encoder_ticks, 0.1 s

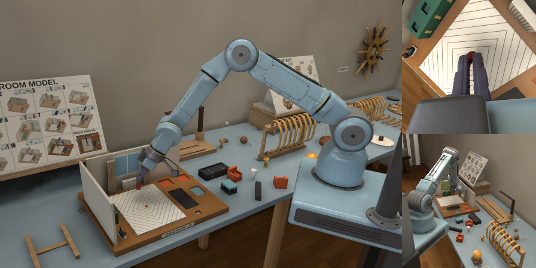R joints -7 58 16 92 -14 4 3, 677 218 96, 41 30 -86, 38 -91 -14, 5. Torso joints 587. Base. Camera 176 1079 702, 30 -87 -40, -93 -35 7
1974,2705,2225,3094,1894,2091,2081,5,587,0,0,2048

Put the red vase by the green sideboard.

1930,2751,2237,2969,1879,2170,2062,0,587,0,0,2048
